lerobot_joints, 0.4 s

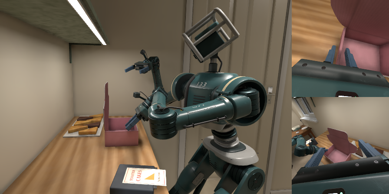R joints 8 62 60 126 -70 89 -2, 329 -361 1200, 78 54 -32, 58 -81 3, 110. L joints 79 4 -84 116 -143 107 93, 413 -68 948, 70 -7 -71, -11 -99 0, 30. Torso joints 332. Base. Camera 564 771 1224, -26 -95 -16, -96 26 2
{"right_j1.pos": 7.7, "right_j2.pos": 62.4, "right_j3.pos": 60.1, "right_j4.pos": 125.7, "right_j5.pos": -70.2, "right_j6.pos": 88.6, "right_j7.pos": -2.1, "right_grip.pos": 100, "left_j1.pos": 78.8, "left_j2.pos": 4.1, "left_j3.pos": -83.9, "left_j4.pos": 116.3, "left_j5.pos": -143.0, "left_j6.pos": 107.3, "left_j7.pos": 93.4, "left_grip.pos": 27, "t1.pos": 332.0, "forward.pos": 0.0, "left.pos": 0.0, "turn_left.pos": 0.0}

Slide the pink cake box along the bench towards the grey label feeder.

{"right_j1.pos": 7.7, "right_j2.pos": 62.4, "right_j3.pos": 60.1, "right_j4.pos": 125.7, "right_j5.pos": -70.2, "right_j6.pos": 88.6, "right_j7.pos": -2.1, "right_grip.pos": 100, "left_j1.pos": 80.0, "left_j2.pos": 4.4, "left_j3.pos": -86.3, "left_j4.pos": 115.8, "left_j5.pos": -142.4, "left_j6.pos": 104.9, "left_j7.pos": 95.1, "left_grip.pos": 27, "t1.pos": 331.7, "forward.pos": -0.2, "left.pos": 0.0, "turn_left.pos": 0.0}
